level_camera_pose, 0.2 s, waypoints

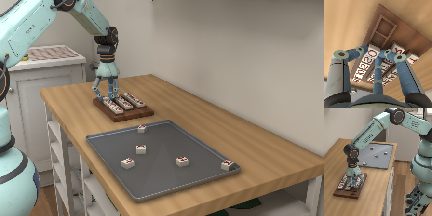R -222 449 1422, -1 100 -1, 90 1 44, 20, tips 0 -34 146, 8 5 146, -8 6 147. Base. Camera 1377, 0 33 94, 100 1 0
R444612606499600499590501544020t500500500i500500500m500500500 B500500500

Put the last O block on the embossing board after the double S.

R444613606499600499590501543006t500506498i498497499m503495498 B499500500
